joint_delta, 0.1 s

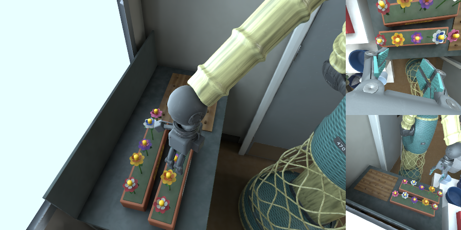R joints 152 -8 11 103 2 -48 61, 718 -66 344, 1 0 -100, -75 -66 0, 80. Torso joints 638. Base. Camera 808 222 912, -13 -62 -78, -97 22 -2

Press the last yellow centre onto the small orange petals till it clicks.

done
